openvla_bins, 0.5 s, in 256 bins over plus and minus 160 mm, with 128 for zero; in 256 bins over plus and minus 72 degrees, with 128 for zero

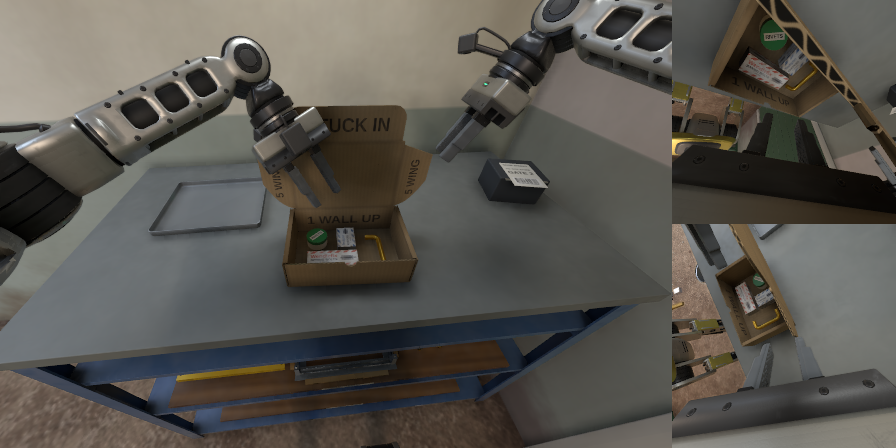R 200 -135 442, -49 66 57, 17 -57 80, 32. L -20 -53 414, 52 78 36, 78 -60 18, 32. Base. Camera 407, 0 -74 -67

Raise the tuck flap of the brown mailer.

123 116 130 138 113 117 74 56 106 105 91 128 71 74 128 128 128
